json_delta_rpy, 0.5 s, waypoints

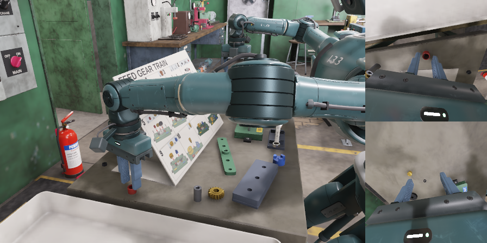R 410 -380 987, 0 0 -100, -99 16 0, 68. L 549 324 894, 0 1 -100, 92 -38 0, 30. Base. Camera 260 812 1274, 29 -88 -39, -95 -30 -2

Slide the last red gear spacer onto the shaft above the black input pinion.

{"right": {"position": {"x": 0.1, "y": 0.1, "z": 0.0}}, "left": {"position": {"x": 0.2, "y": 0.0, "z": -16.1}}, "base": {"forward": 0.1, "left": -0.1, "turn_left": 0.0}}
